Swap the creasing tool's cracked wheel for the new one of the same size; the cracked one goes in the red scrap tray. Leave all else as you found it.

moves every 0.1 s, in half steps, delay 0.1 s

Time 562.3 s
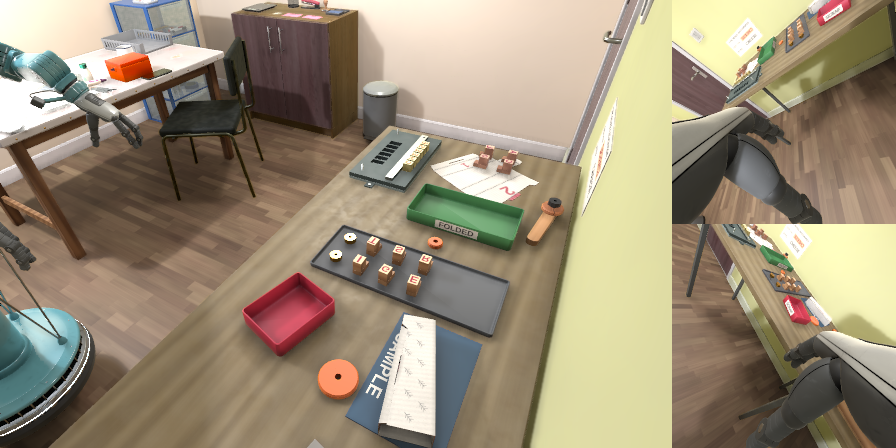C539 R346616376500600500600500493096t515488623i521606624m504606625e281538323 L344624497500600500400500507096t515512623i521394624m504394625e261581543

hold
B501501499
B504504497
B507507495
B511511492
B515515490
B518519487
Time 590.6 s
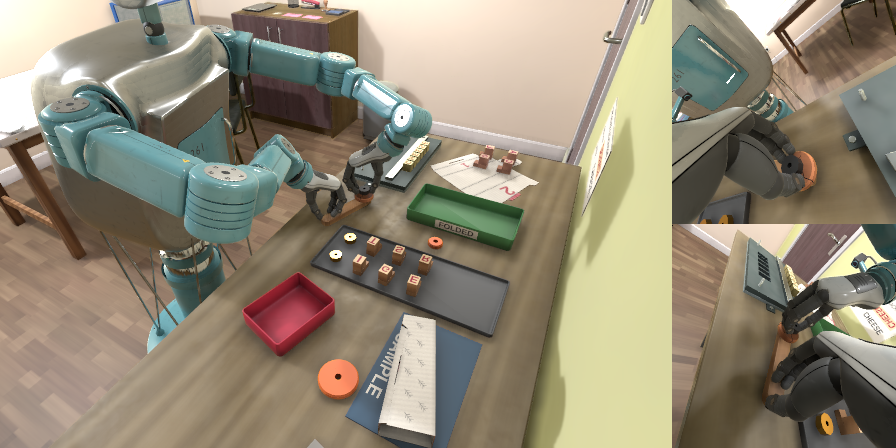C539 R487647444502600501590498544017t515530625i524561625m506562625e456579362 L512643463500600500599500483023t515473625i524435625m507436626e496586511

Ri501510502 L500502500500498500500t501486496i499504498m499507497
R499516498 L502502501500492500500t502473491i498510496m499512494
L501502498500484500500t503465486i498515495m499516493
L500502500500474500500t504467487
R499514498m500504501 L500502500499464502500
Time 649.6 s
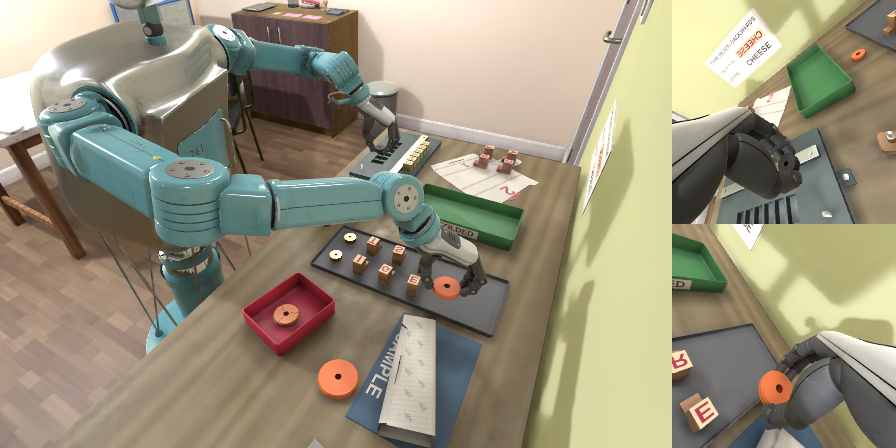C539 R542633372500600500599500486043t515518624i524576625m506577625e450572352 L523629491500600500403500524019t515470624i523436625m507435625e474595565

R466500598500484500500
R465500602500482500500
R463500602501480502500
R463500602501478502500
R465500600500478500500 Lt502481494i500508498m499511496
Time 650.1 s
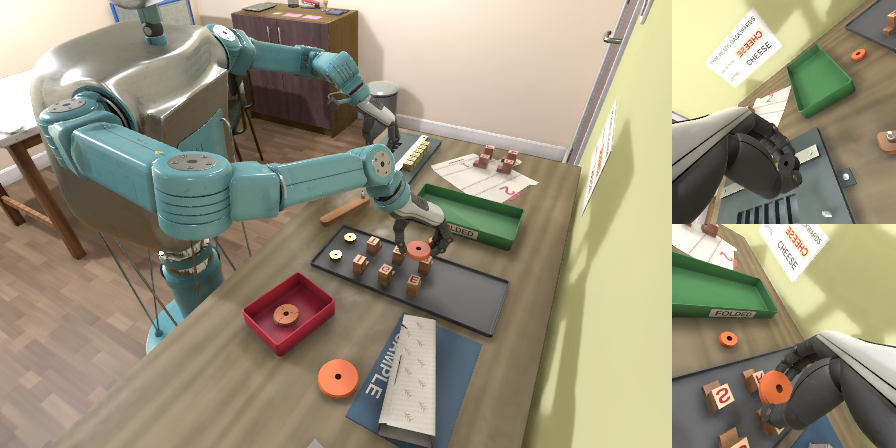C539 R533633398500600500600500502043t515518624i524576625m506577625e451570354 L523629491500600500403500524019t515470624i523436625m507435625e474595565

R465500600500478500500
R465500600500478500500
R465500602502480501500
R463502602502480501500
R463502602500478500500
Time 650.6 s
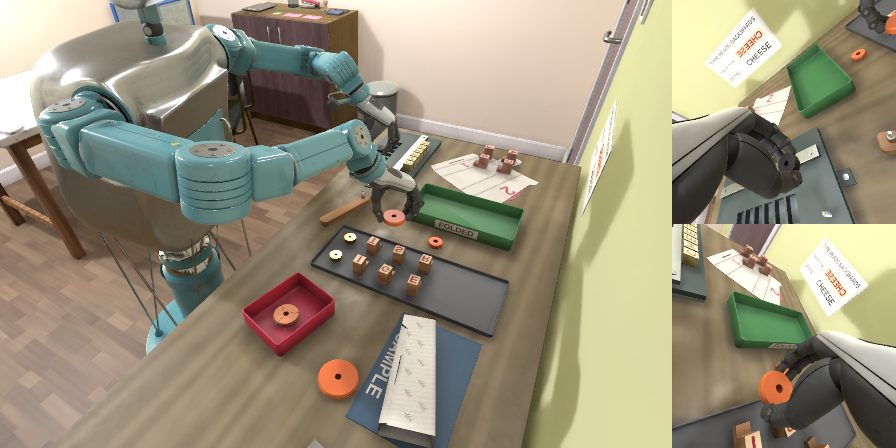C539 R524633424500600500598500521043t515518624i524576625m506577625e456570361 L523629491500600500403500524018t515469624i524437625m506435625e474595565

R465500600500478500500
R465500600502480501500
R465500600502482501500e524496559
R466504598500484500500
R470514585500488500500
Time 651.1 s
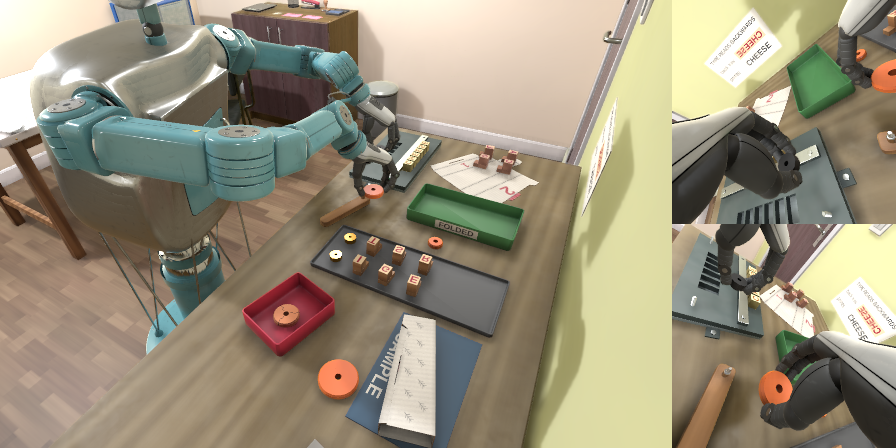C539 R515633451500600500592500539043t515518624i524576625m506577625e462570374 L523629491500600500403500524018t515469624i524437625m506435625e474595565

R476528566500492500500
R486534540500494500500
R493530517
R499516504
R500506500
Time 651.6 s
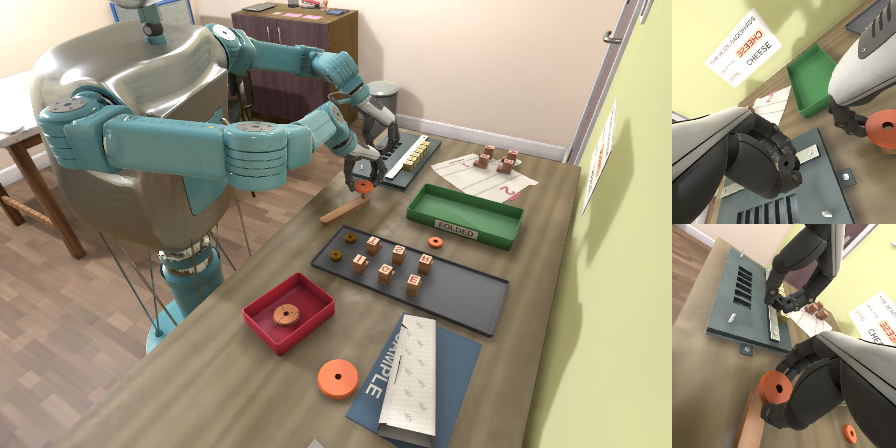C539 R511640463500600500590500544043t515518624i524576625m506577625e465574385 L523629491500600500403500524018t515469624i524437625m506435625e474595565

hold
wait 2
Rm501493498
hold
R501498498
hold
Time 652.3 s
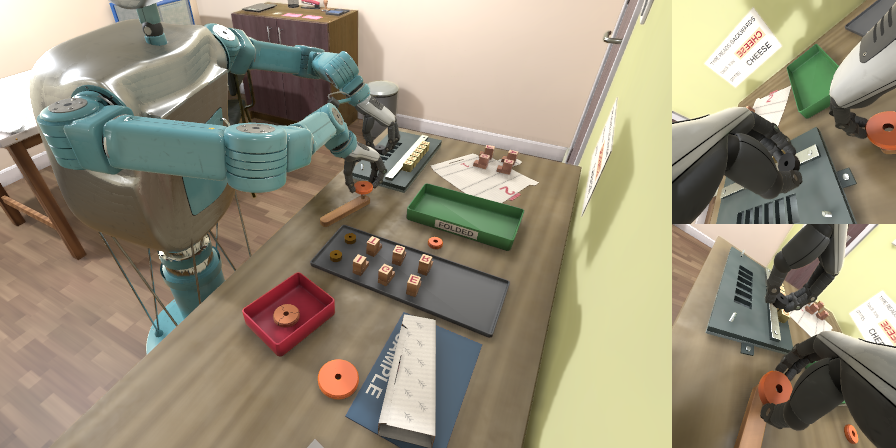C539 R511640463500600500590500544043t515518624i524576625m507577625e465574385 L523629491500600500403500524018t515469624i524437625m506435625e474595565

hold
Lt503481494i498509498
hold
hold
R500502500
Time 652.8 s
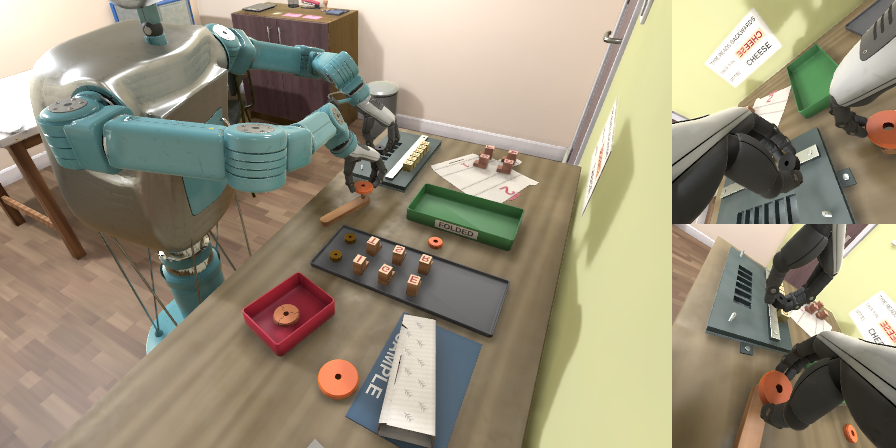C539 R511640463500600500590500544043t515518624i524576625m507577625e465574384 L523629491500600500403500524018t516470624i524436626m506436625e474595565

R500504500
R502508501
R502510501
R500512500
R500512500
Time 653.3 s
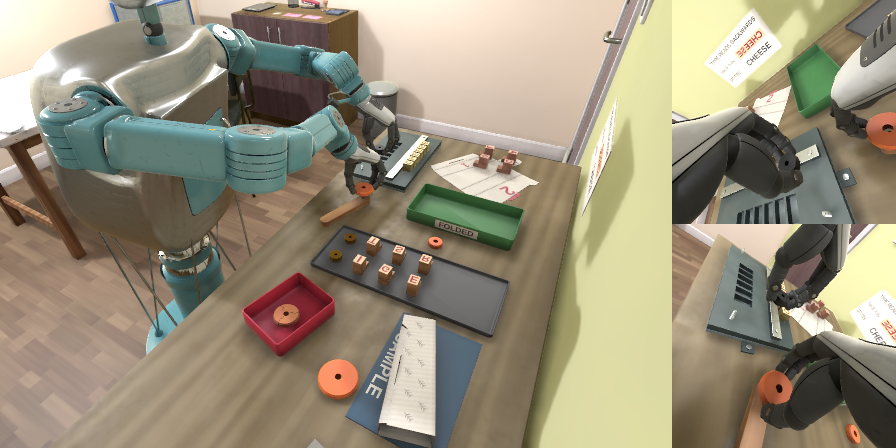C539 R511641463500600500590500544043t515518624i524576625m507577625e465575385 L523629491500600500403500524018t516470624i524436626m506436625e474595565

R500512500 Lt500481494i499509497m500510496
R500512500
R500512500
R500512500
R500512500
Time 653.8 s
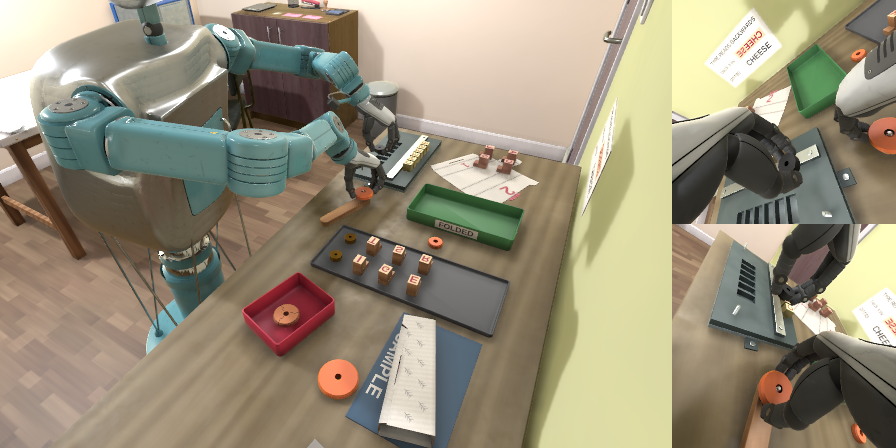C539 R511645463500600500590500544043t515518624i524576625m507577625e465577385 L523629491500600500403500524018t515470624i524437625m506435625e474595565

R500512500
R500510500
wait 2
Rt501513498i499494499m500495499
Rt500505500i499498500m500498500
Rt500499500i500501500m500501500
Rt500499500i500501500m500501500
Rt500498500i500502500m500502500
